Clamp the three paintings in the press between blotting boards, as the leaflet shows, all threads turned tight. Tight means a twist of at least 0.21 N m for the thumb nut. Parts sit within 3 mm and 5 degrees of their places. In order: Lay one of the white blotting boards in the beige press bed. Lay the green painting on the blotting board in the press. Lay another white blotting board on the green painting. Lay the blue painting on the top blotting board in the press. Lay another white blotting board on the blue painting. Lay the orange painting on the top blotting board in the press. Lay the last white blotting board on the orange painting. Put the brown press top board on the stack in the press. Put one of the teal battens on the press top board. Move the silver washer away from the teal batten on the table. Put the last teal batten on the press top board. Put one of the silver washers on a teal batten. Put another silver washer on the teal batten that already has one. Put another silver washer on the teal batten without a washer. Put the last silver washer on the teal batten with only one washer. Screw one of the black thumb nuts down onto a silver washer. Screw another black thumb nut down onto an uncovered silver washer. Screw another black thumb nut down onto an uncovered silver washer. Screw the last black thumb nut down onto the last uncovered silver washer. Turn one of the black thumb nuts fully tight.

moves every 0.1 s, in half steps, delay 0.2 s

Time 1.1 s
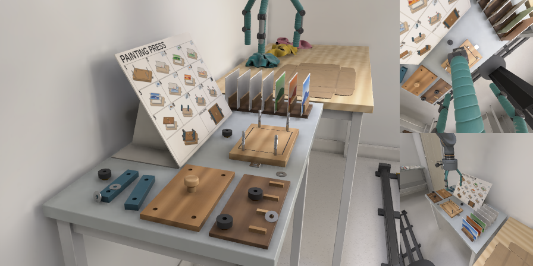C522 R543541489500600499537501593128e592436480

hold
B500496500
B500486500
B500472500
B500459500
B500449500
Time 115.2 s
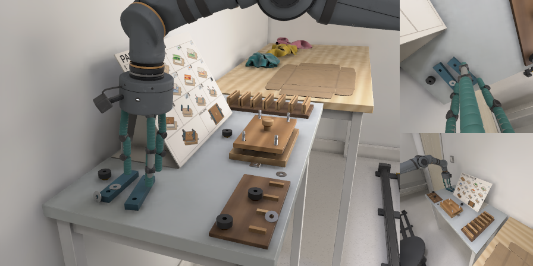C522 R471591423490600501598510482058e534504408

hold
hold
hold
R500504500
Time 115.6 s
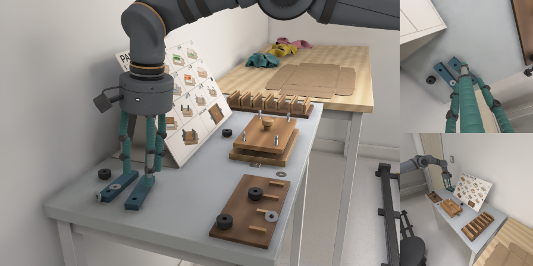C522 R471591423490599501598510482058e534504409

R498522500
R496542499500498500500
R496548501
R496540501
R498520502
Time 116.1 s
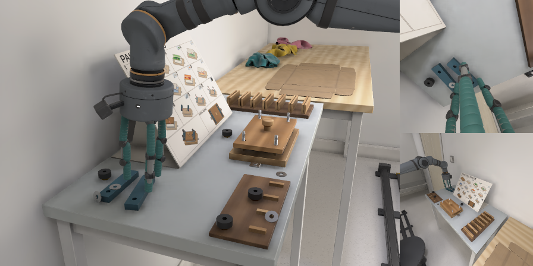C522 R470595423490600501598510483058e533507409

R500506500
hold
hold
R498500500500500500472
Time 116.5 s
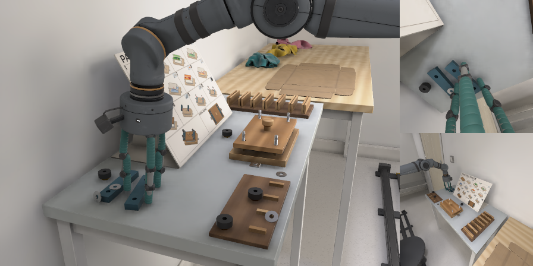C522 R470601423490599501598510483058e533511409

hold
hold
hold
hold
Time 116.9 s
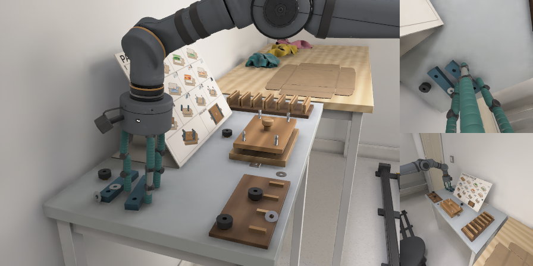C522 R470601423490599501598510483048e533512409

hold
hold
hold
R502496500
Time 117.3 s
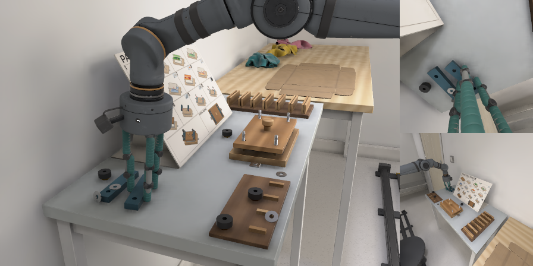C522 R470601423490599501598510483040e533512409

R504476501
R508456503500496500500
R533456511502484498500
R562470521502474498500e532410500
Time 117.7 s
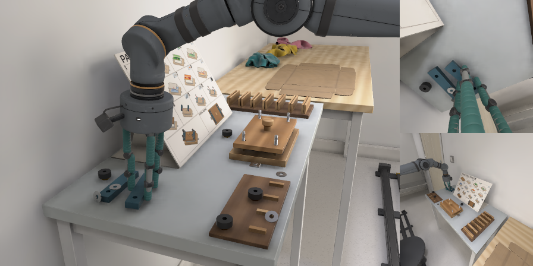C522 R470597423490599501598510484040e534507409

R581476527501468496500e541410510
R596478534501458494500
R606480549501448494500
R609478561501442494500
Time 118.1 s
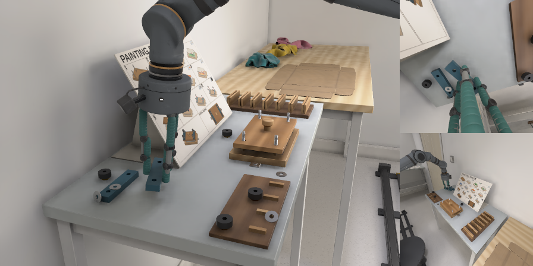C522 R483590428490599501599510504040e542487411

R606476565501440492500
R602476567503438492500
R597476570503436492500
R597476574501436492500
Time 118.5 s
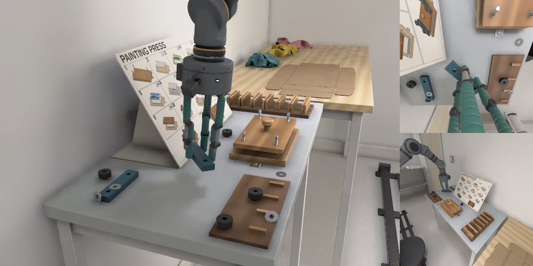C522 R506585440492600499589507545040e555474421

R597476574501436492500
R593478571501438494500
R580484562501444494500
R555502542501462496500
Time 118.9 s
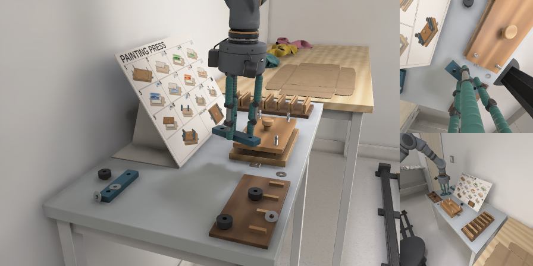C522 R526580456496600498559504581040e567467432

R529518524503480496500
R509516509502492498500
hold
hold
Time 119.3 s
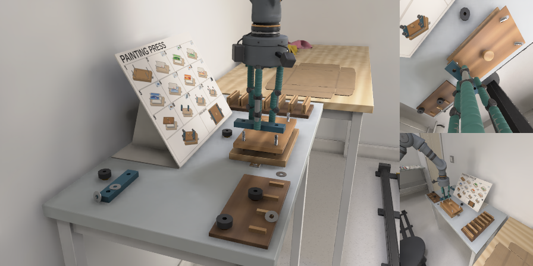C522 R536581464499600498537502593040e571467437

hold
R500502500
R500506500
R500510498
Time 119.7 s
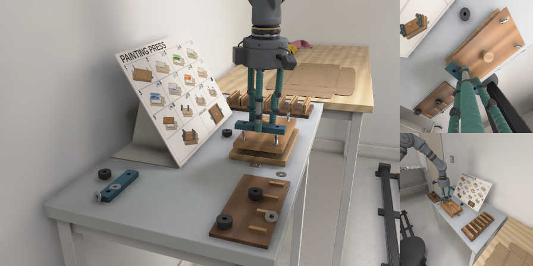C522 R536581464499600499537502593040e570467437

R500512498
R500512500
R500510500
R500510500
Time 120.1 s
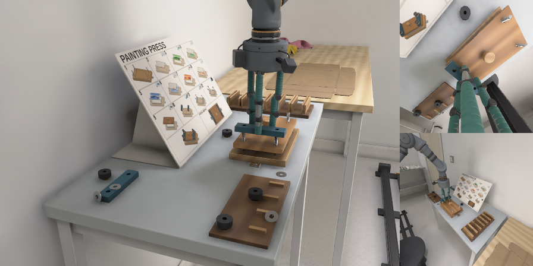C522 R536583463499600498537502593040e569468437

R500512500
R500512500
R500512500
R500512500
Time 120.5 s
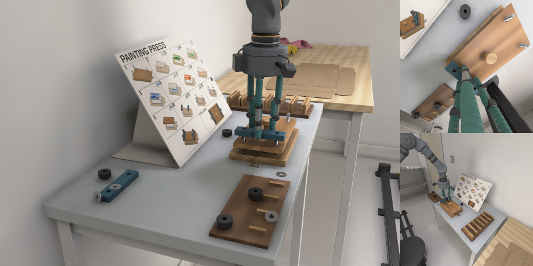C522 R536585464499600498537502593040e569469438

R500512500
R500510500
R500508500
hold
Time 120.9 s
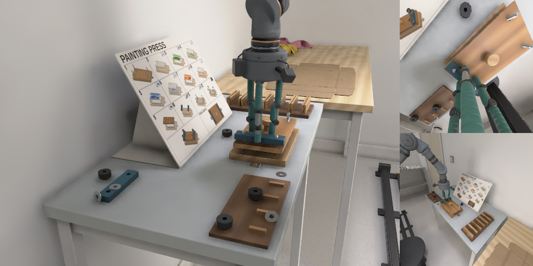C522 R536588464499600499537502593040e567471439

R500502500
hold
hold
R500502500500500500529
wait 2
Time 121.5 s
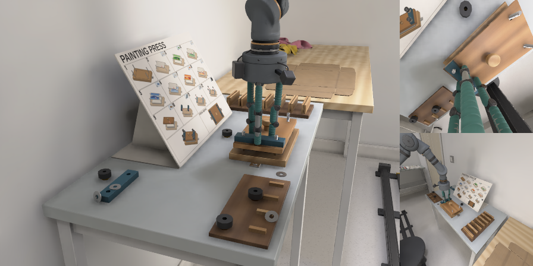C522 R536589464499600498537502593040e567471439

hold
hold
hold
R498492500
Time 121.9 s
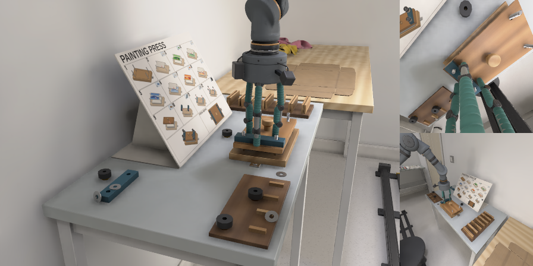C522 R536589464499600498537502593067e567471439

R496470497
R485454490503496505500
R452460467511486512500
R421474445516478518500
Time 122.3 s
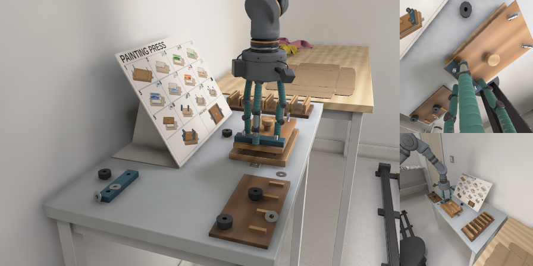C522 R535585463498600499537502593069e569468436

R400482434517474521500
R396486435517474523500
R395490439517474523500
R393492443517476523500
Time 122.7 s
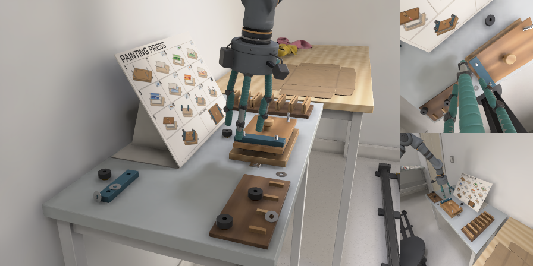C522 R518580452485598509522495597069e565465423

R386496452515476520500
R382500465515478520500
R380504479512482518500
R378508491510486516500
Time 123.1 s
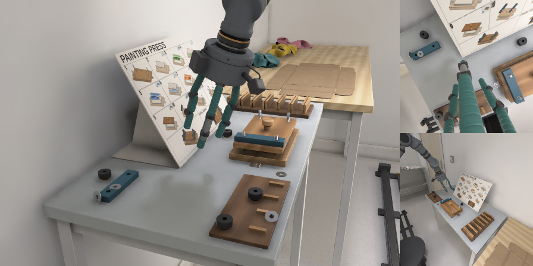C522 R495578441468593516506485599069e557469413

R376514503509488511500
R380518510509488511500
R385522514507490511500
R403526513505492509500
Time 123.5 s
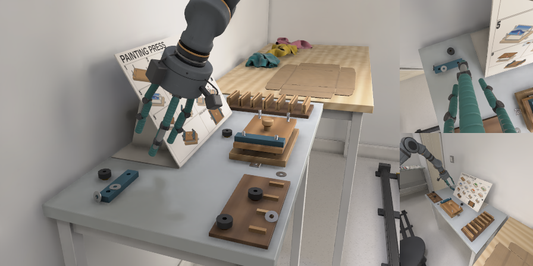C522 R469581439458589519497478598069e544483412

R442536510503496506500
R477538507503498505500
R495524505
hold
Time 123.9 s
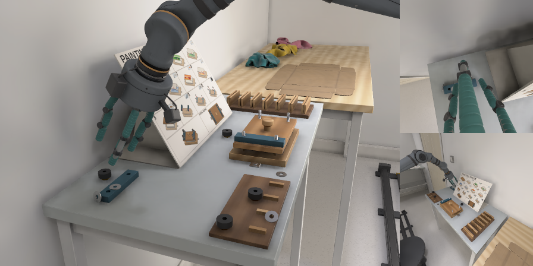C522 R452587441454587519493475597069e537497413

hold
hold
hold
hold
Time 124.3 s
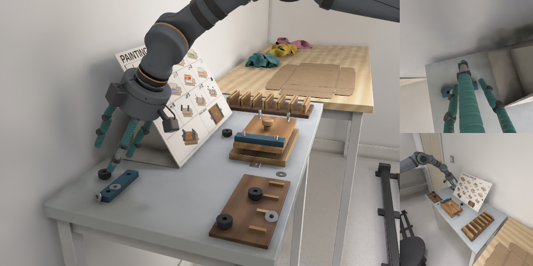C522 R452589442453586520493474596069e537498413

hold
R502500502
hold
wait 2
R486506488
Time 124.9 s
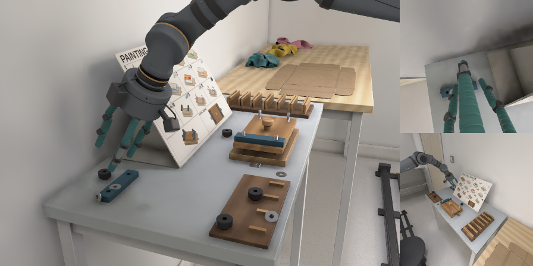C522 R452589442453586520493474596069e537498413

R471514478
R467526473
R476532483
R487534492
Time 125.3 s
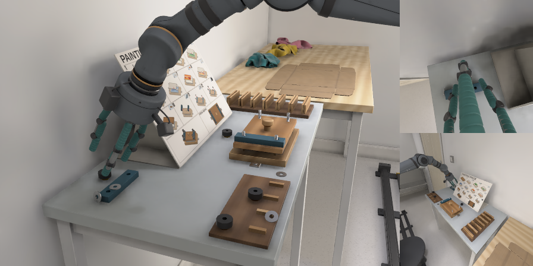C522 R448591439453586519493474596069e535501412

R494528497
R498516500
R502506498
R513502496498500498500
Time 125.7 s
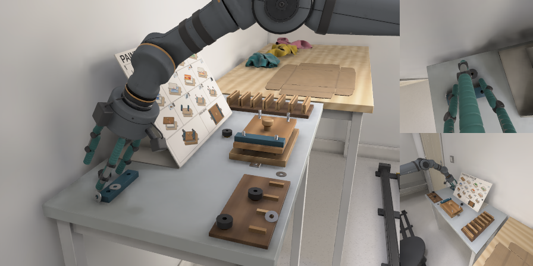C522 R446598437453586520493474596069e533510410

R523500491497500495500
R532502488495500491500
R539502483495500489500
R547502480496500487500
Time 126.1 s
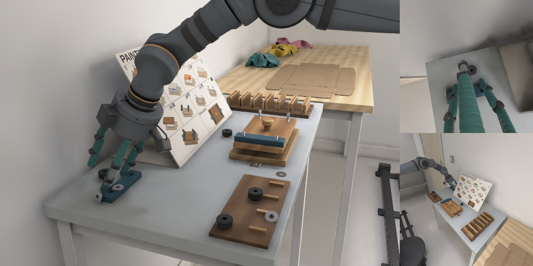C522 R449598436455587518493476597069e534507410

R554502477494500487500
R558502478494500485500
R558504478494500485500
R558504476494500485500
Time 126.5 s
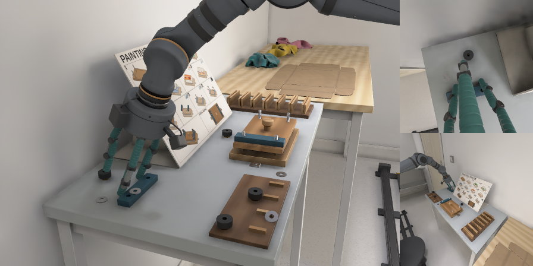C522 R461599431464592514490481598069e536498409

R556504477494500485500
R551502479494500485500
R543502484496500487500
R525502491
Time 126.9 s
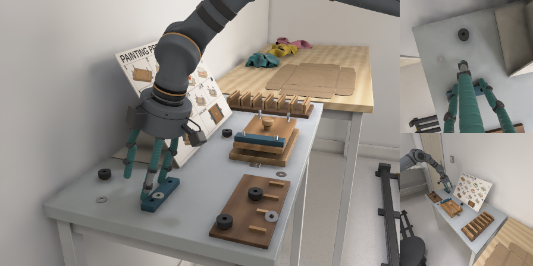C522 R473599426473596510489486598069e538492408

hold
hold
hold
hold
